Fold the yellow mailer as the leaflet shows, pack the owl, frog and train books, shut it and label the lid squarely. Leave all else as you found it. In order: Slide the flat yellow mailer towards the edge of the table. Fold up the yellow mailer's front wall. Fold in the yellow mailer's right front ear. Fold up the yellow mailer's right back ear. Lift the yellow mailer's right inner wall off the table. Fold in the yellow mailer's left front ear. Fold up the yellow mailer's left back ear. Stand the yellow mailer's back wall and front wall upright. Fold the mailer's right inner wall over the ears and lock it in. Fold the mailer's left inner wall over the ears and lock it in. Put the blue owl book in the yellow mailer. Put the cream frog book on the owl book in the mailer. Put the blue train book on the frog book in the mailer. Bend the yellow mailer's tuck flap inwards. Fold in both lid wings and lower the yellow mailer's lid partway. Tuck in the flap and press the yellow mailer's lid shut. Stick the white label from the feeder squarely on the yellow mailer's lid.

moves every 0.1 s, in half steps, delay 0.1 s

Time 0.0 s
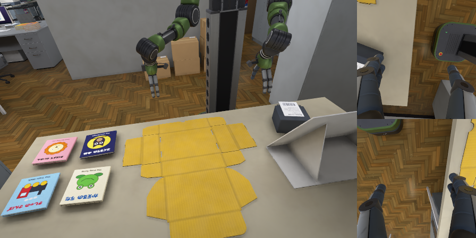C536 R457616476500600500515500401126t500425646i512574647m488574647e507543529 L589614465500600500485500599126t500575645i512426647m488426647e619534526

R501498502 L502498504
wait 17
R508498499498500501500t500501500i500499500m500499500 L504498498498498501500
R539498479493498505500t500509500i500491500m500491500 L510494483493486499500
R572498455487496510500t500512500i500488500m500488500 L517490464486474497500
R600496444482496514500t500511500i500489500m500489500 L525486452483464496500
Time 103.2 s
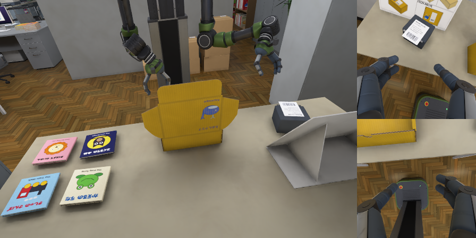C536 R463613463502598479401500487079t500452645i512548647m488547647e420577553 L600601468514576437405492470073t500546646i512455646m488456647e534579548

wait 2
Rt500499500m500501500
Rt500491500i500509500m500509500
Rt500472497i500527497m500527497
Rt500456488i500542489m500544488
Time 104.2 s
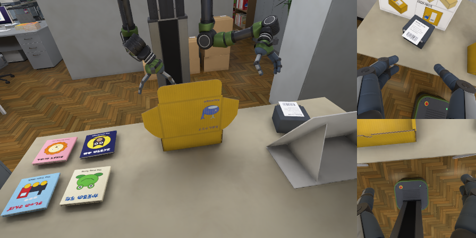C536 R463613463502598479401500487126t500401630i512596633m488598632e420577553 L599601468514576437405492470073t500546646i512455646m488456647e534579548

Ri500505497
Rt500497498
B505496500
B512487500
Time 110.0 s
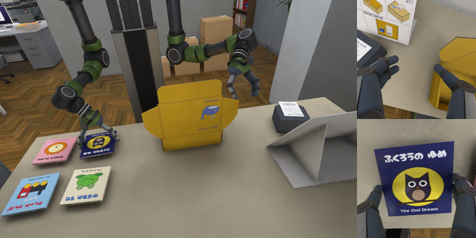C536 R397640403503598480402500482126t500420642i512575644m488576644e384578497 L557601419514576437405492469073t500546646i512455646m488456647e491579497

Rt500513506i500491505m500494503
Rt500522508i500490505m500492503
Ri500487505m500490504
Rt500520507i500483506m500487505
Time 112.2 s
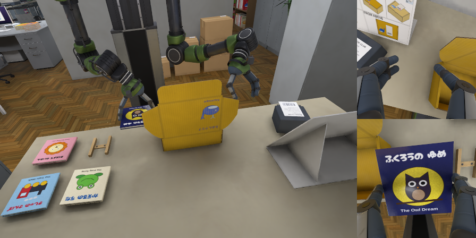C536 R447615417502598478401499486126t500422644i512576646m488577645e375578493 L557601419514576437405492469073t500546646i512455646m488456647e491579497

R621500503496502498500
R621500503496500498500
R621500503494500497500
R619498502
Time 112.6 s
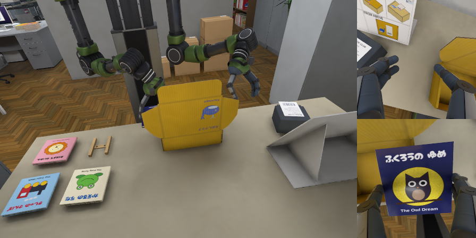C536 R472615417503597476401499487126t500422644i512576646m488577645e387579480 L557601418514576437405492469073t500546646i512455646m488456647e491579497

R619498502496502498500
R619498500496502498500
R611498501
R574498501496500498500
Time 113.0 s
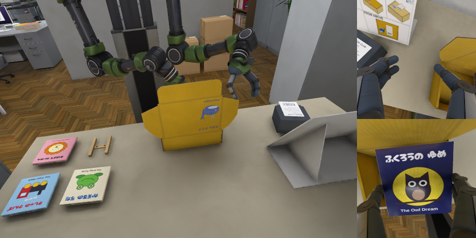C536 R494615417503596473401499488126t500422644i512576646m488577645e401576472 L557601419514576437405492469073t500546646i512455646m488456647e491579497

R536498502
hold
hold
R496496501
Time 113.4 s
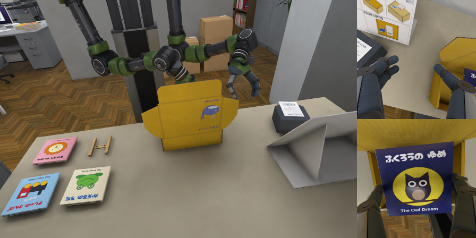C536 R499615417503596472401500488126t500422644i512576646m488577645e405575471 L557601419514576437405492469073t500546646i512455646m488456647e491579497

hold
hold
hold
R496498500
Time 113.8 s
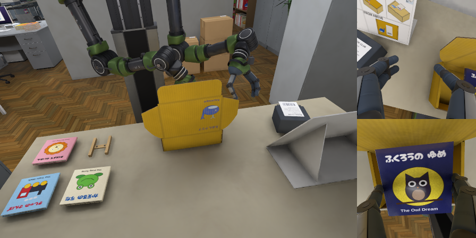C536 R499615417504596472401500488126t500422644i512576646m488577645e405575471 L558601419514576437405492469073t500546646i512455646m488456647e491579497

hold
R496498501
hold
hold
R501526492506500501500
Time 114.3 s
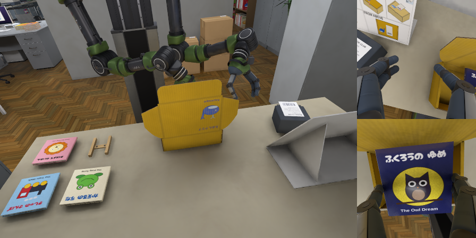C536 R498615416504596472401500488126t500422644i512576646m488577645e404575471 L557601419514576437405492469073t500546646i512455646m488456647e491579497

R502556482512500501500
R500578482512500501500
R499582488508500501500
R498582498
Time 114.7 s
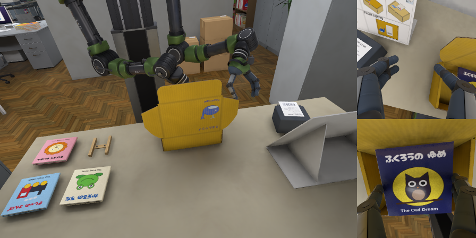C536 R499625414503598478401500488126t500422644i512576646m488577645e406575469 L557601419514576437405492469073t500546646i512455646m488456647e491579497

R498576502t500518506i500481506
R498564502
R498550502
R498530502
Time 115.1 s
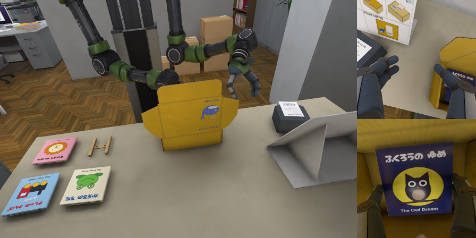C536 R499639414502598479401500488126t500422644i512576646m488577645e407574468 L557601419514576437405492469073t500546646i512455646m488456647e491579497

hold
hold
hold
Rt500509503i500491503m500493502
Rt500501500i500500501m500500501
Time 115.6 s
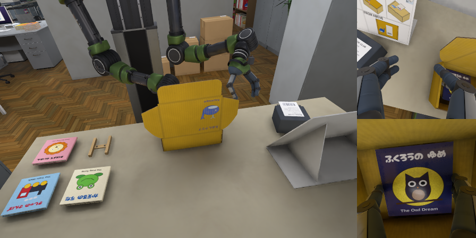C536 R499642414502598479401500488126t500422644i512576646m488577645e407574468 L557601419514576437405492469073t500546646i512455646m488456647e491579497

Rt500499499i500502499m500502499
Rt500498498i500503498m500503498
Rt500496498i500503498m500503498
Rt500491495i500510494m500508495
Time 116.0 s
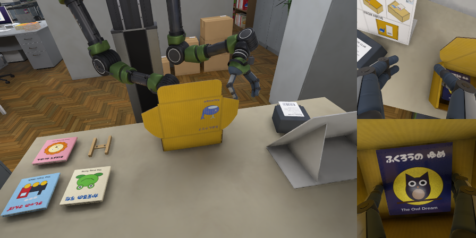C536 R499642414502598479401500488126t500420642i512578645m488579644e407574468 L557601419514576437405492469073t500546646i512455646m488456647e491579497

Rt500490494i500511492m500510493
hold
hold
hold
